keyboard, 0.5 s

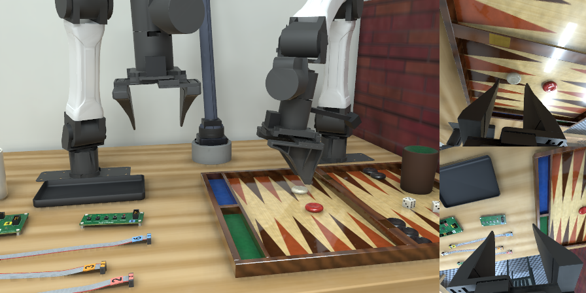R -104 135 674, 2 100 3, 98 -3 19, 75. L 161 256 750, -16 99 -2, 17 0 -99, 50. Camera 298, 0 26 97, 100 0 0

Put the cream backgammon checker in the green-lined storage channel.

L> a3 f21 s3 k1
